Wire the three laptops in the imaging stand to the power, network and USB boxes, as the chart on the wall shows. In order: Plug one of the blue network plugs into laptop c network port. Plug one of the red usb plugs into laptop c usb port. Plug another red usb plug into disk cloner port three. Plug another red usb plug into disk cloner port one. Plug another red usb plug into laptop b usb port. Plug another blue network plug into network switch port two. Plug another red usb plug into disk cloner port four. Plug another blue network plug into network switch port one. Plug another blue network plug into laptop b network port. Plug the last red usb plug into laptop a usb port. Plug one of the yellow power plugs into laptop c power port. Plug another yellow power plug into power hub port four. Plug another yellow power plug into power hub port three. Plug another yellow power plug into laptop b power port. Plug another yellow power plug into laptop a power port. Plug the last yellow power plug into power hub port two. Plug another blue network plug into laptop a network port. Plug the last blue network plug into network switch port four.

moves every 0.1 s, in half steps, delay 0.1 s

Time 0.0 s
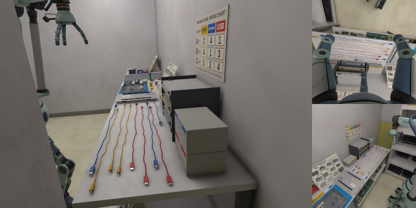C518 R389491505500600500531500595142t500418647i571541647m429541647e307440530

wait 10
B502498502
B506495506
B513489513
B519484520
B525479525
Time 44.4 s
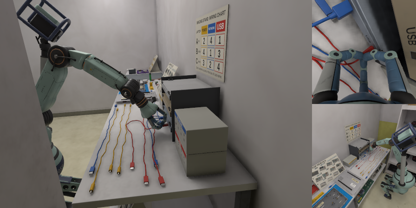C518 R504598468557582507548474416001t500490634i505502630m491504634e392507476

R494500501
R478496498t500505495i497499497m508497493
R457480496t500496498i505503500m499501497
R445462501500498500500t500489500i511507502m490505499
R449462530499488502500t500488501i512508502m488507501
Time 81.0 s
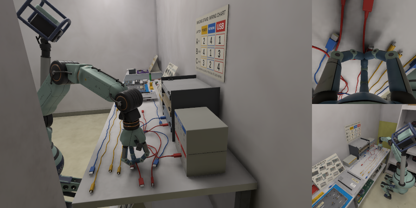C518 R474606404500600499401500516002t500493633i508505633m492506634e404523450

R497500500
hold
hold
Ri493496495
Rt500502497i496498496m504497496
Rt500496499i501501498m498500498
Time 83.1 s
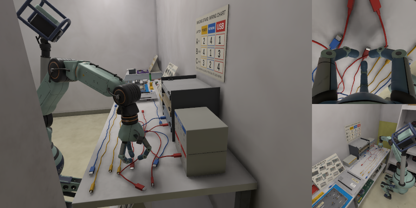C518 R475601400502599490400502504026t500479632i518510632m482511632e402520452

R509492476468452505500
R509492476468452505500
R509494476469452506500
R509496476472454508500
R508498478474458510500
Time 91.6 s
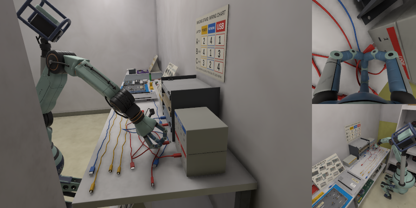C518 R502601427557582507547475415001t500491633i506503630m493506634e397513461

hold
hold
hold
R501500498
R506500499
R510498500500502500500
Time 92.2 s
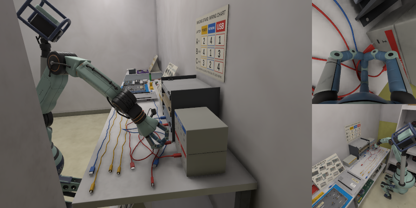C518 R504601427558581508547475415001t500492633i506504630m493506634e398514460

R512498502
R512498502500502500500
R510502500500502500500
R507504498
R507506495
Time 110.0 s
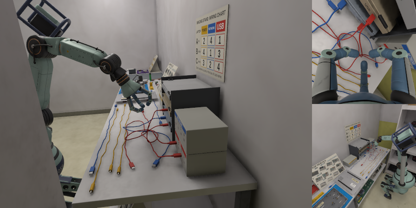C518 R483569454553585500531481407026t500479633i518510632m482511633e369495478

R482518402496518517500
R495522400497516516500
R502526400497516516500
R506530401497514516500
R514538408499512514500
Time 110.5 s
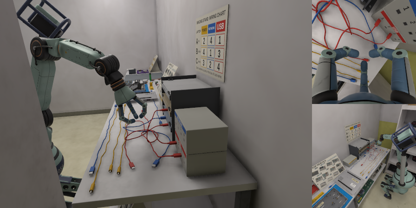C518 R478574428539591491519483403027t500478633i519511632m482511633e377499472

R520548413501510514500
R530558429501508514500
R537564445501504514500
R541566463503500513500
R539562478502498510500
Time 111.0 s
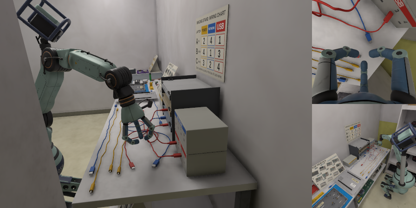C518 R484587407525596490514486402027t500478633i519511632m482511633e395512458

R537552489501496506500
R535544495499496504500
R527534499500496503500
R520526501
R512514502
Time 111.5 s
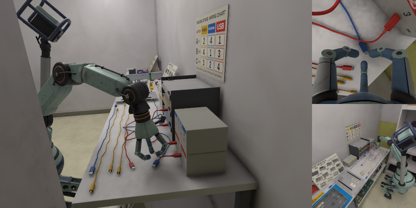C518 R493601404519598492518489402027t500478633i519511632m482511633e407526451

hold
hold
hold
R498502499501502498500t500498500i502501500m498501500
R497506497501506498500
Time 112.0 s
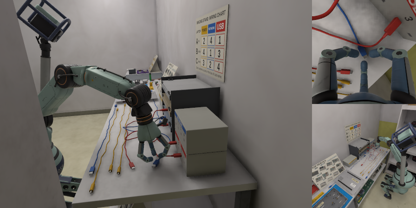C518 R495603404519598492518489402027t500478632i519511632m482511633e408527451

R497508497500508500500m498501500
R498510499498508499500
R496510499498510499500
R494508498500510500500
R497508497500508500500
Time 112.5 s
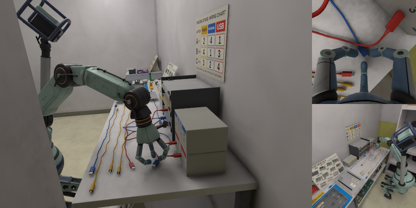C518 R494605403520598491510489401031t500477632i520512632m480512633e408526451

R498512499500506500500
R497512500
R497510500
R500508500
R500510500
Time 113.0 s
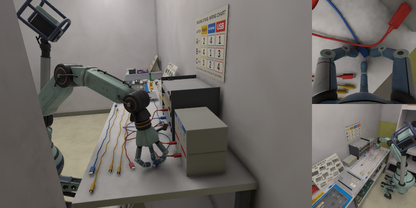C518 R493608403519598490507489401031t500477632i521512632m480512633e408526451

R500512500
R500510500
R500508500
hold
hold
Rt500505500i496498500m504497500
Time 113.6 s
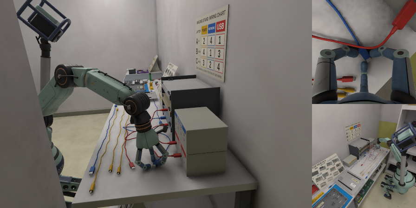C518 R493610403519598490507489401031t500477632i521512632m480512632e408527451

hold
Ri496498500
Rt500503500i498499500m504498500
Rt500498501i501500500m504498501
Rm504498500
Rm504498500
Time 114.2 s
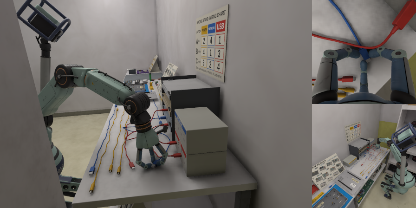C518 R493610403519598490507489401022t500482632i518511633m485508633e408527451

Rt500498500i499500500m505498500
Rm505498500
Rt500501500i498500499m501500499
Rt500503499i495498497m503499497
Rt500505498i493497496m505498496
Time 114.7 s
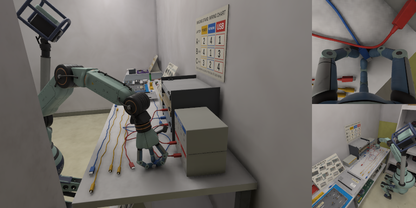C518 R493610403519598490507489401021t500480632i520511633m489506633e408527451

hold
Rt500502499i495498498m504499497
Rt500501500i496498499m503500498
hold
hold
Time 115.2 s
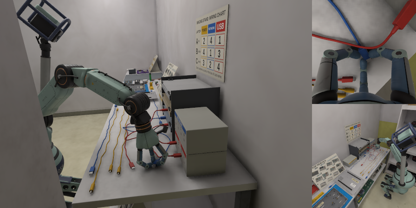C518 R493610403519598490507489401017t500483631i518510632m489505632e408527451

R500496500
Ri496498498
hold
hold
hold
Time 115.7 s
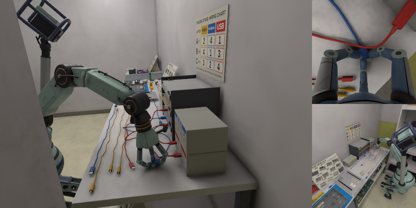C518 R493610403519598490507489401017t500483631i518510632m489505632e408527451

R496498489
R491498477501496498500m503501499
R487498469501494498500
R487498466500494500500
R485498467500494500500
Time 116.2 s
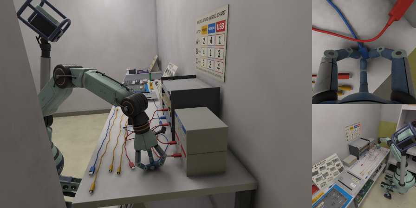C518 R491609399520598491509489401017t500483631i518510632m489505632e407527449

R485498467500492500500
R484498466500488500500
R485498467500486500500
R485498464500484500500
R485500467500482500500
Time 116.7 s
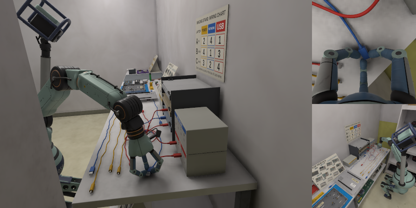C518 R487609390521598493518489402017t500483631i518510632m489505632e406528444

R485502467500482500500
R485500467500482500500
R489502473500486500500
R491506482500490500500
R495504491
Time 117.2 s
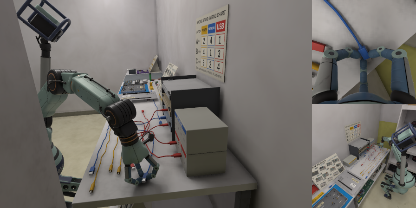C518 R484609381521598497533489406017t500483631i518510632m489505632e405531438

hold
Rt500499500m504501499
hold
Rt500500499i497499499m503501499
Rt500501500i499500500m501500500
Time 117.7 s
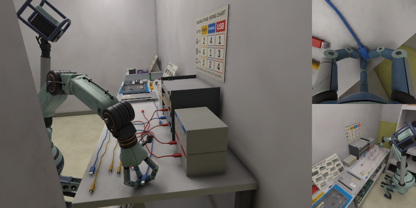C518 R483610380521598497535489407018t500482631i518510632m489505632e405531438

Rt500499500i501501500m499500500
Rt500497501i503502500m497502500
Rt500497500
R500500500500498500500
Rt500499500i498499500m495503500
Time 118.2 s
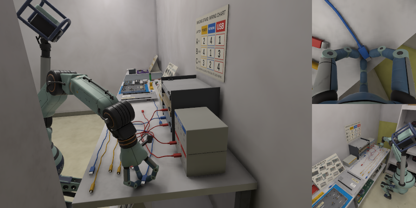C518 R483610380521598497535489407023t500480632i520511632m487506632e405531438

Rt500499501m495503500
R500498500m496503500
R500480500
R502462501500504500500
R503456505497516503500
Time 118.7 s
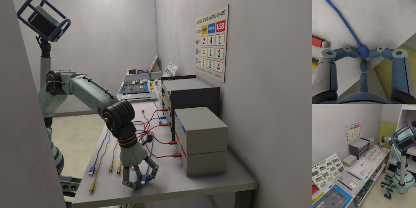C518 R483608380522598497536489407026t500479633i519510632m482510632e405531438

R504464511496530505500
R504476511495546506500
R502486510492556506500
R504492508491558505500
R504494508490558502500
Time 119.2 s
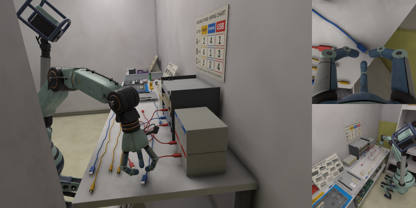C518 R484600382515598487505486401027t500479633i518510632m482510632e405529442

R504498508487558500500
R504498511486558499500
R504500511485558496500
R504504511485558493500
R504506508484556492500
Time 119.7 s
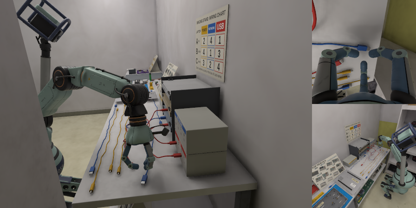C518 R484599384505596471453476415027t500479633i518510632m482510632e408529448

R502506507482554490500
R502506507483548489500
R502508507483544489500
R502510507485536490500
R502512507486530491500
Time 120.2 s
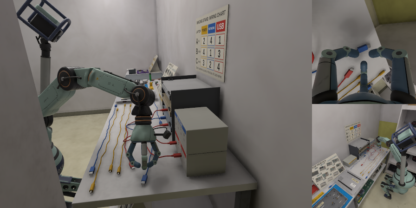C518 R485600386496590457418473450027t500479633i518510632m482510632e411530452

R502516510491522492500
R502518510494516495500
R501512506
R502504501
hold
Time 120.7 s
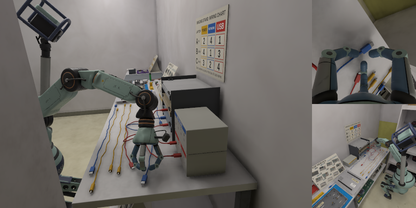C518 R485604388493587451408475469027t500479633i518510632m482510632e413531454

hold
R500500500t500505500i496498500m504498500
R500504497500502500500
R500508497t500505500i496498500m504498500
R501512496498504499500t500500499i499500500m501500500
R500512497t500502498i496498498m504498498
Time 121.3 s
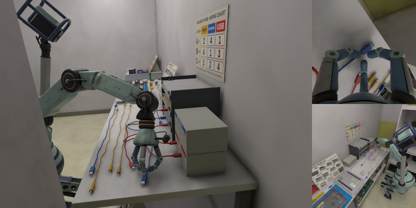C518 R485605387492587451408475470017t500484633i515508632m485508632e413532454

R500512497500502500500t500500499i499499499m501499499
R500512497500502500500t500502499i496498498m504498498
R501512498t500503499i496498498m504498498
R500510500m504498498
R500510500t500499501i501501501m499500501
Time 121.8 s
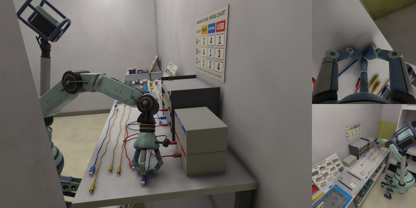C518 R485608386492586450407475472010t500486630i510506630m489506630e414534453

R500510500t500498502i503502503m497502503
R500508500m497502503
Ri503502504
Ri503502504
Ri504502505
Rt500505501i504502504m504497500
R498508499i503501503
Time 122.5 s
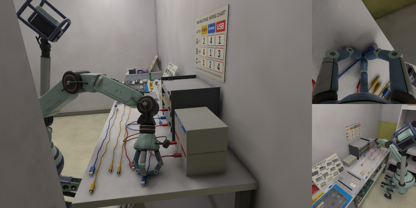C518 R485609387492586450407475472013t500485632i511507630m488508633e414534453

R498510499t500505500m504497500
Rt500500499m504497500
R500510497t500501499i501501502m501499499
Rt500504498i498499500m504498497
R500508497i497498500m504498496
R498502499t500504498
R498494499
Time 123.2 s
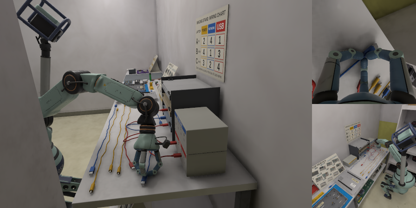C518 R485609387492586450407475472007t500490632i512507630m492505632e414534453

R500482497
R500472500i497498499m505497496
R500468503t500504498m506496496
R500470503t500505497i497498498
R502482501m507495495
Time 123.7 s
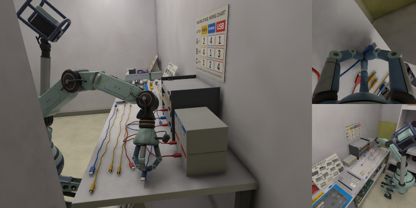C518 R485603387492586450407475472005t500490633i510506630m492505633e413533454

R500492500i497498499
Ri499500500m506495496
Rt500505497i499499500m507495495
R502500501
R504494508502494501500
